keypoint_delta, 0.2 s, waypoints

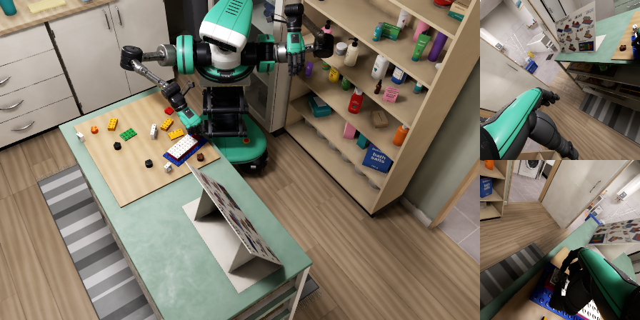R -178 1354 1252, 0 100 1, 77 0 -63, 16, tips 17 25 107, 18 67 108, 6 45 63, -11 43 56, -22 42 51. L 230 1133 1453, 0 100 -1, -7 1 100, 96, tips 15 12 123, 21 -106 124, 4 -106 125, -13 -107 122, -28 -104 102. Base. Camera 1412, 1 78 63, 100 -1 0

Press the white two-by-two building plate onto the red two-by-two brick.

R496507497518499493495499512t500510496i501490496m500499501r500500500l501499501 L500500500500500500500500500t500500500 B500500500
